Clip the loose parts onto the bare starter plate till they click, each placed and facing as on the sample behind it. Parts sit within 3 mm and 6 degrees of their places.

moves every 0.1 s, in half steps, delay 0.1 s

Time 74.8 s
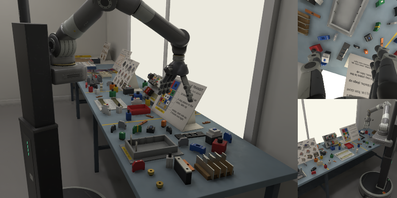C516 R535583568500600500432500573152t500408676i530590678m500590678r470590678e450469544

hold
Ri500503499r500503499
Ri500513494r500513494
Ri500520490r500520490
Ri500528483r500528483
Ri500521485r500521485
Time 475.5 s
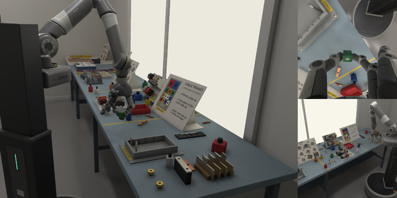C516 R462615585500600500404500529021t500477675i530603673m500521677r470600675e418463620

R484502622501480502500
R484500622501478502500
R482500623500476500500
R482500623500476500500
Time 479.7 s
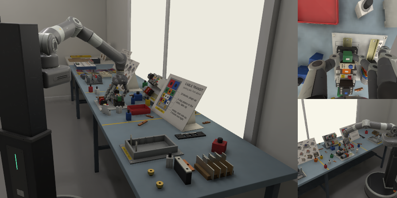C516 R445630701497600499407497463020t500478674i530603673m500522677r470600675e377506661

R500530500
Rt500532484m500449469
R497530499
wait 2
R497518499
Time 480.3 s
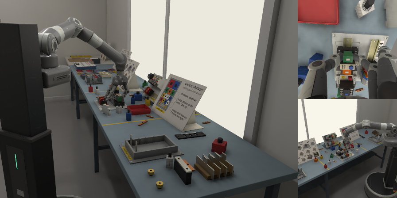C516 R446630701497600500407497463020t500479674i530603673m500522676r470600675e377506661

R497508499
R497500499
R499494498
R500494500
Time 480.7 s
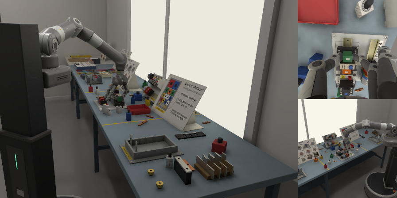C516 R445630701497600499407497463020t500478674i530603673m500522677r470600675e377506661

R498494501500498500500
hold
R498494501500500500500
Rt500526488i500504498m500459479
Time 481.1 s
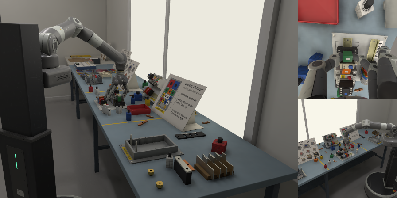C516 R445630701497600499408497462020t500478674i530603673m500522677r470600675e377506661

R500498500t500509497i500501499m500485495
R500500500t500499500i500499500m500501500
Rt500498500i500499501m500501500
Rt500497500i500496502m500502500
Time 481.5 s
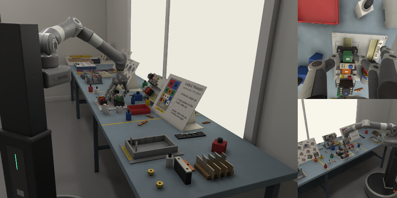C516 R445630701497600499408497462025t500476675i530603673m500524678r470600675e377506661

Rt500496500m500503500
Rt500493501i500511493m500506500r500512493
Ri500516489r500515491
Rt500495501i500514490r500513491
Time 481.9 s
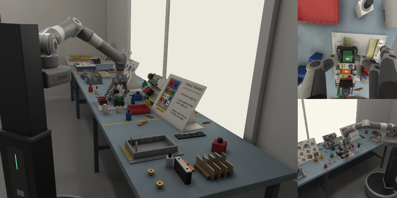C516 R445630701497600499408497462036t500470675i530610669m500529678r470609669e377506661

R501498497t500495500i500511492m500504500r500509493
R501480497t500487500i500510492m500511500r500506495
R499458496500496500500t500480500m500519500
R492444481500476500500t500475500i500504496m500525500r500507494
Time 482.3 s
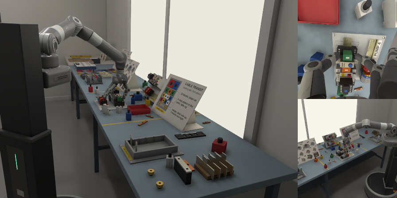C516 R445623700497600499409497459065t500455676i530623659m500544678r470615665e376502660

R484442465500452500500t500478500i500502498m500521500r500504496
R479458451500434500500r500505496
R479480444499426498500i500501499
R477494445499424498500
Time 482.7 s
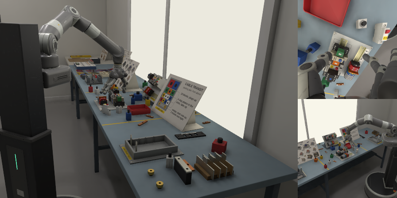C516 R441616691498600498436498424098t500438676i530624657m500560678r470617664e374486654

R477498448500424500500r500505496
R478500447500424500500r500505496
R479500449500424500500r500505496
R479500449500426500500r500504496
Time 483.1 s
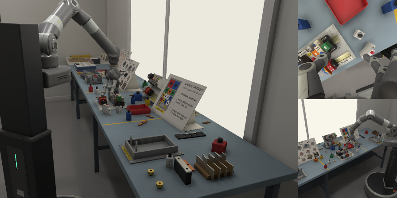C516 R436616679500600499490499401100t500437676i530624657m500560678r470622660e377474648

R479500449500426500500
R477500445501424502500
R478500443501426502500
R477502441500432500500
